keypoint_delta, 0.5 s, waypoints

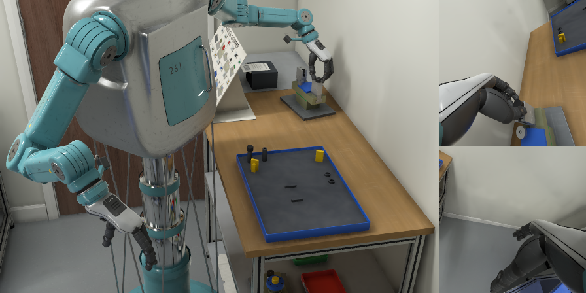R -196 795 893, 0 100 0, 86 0 -51, 96, tips 15 -12 123, 21 106 124, 4 106 125. L 360 881 1937, 0 100 0, -78 0 63, 16, tips 25 -32 124, 23 -67 126, 5 -59 124. Base. Camera 1888, 0 52 85, 100 1 0

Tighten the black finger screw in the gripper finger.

R500500500 L498500501483499482518499514t492506500i501499500m501491501 B500500500
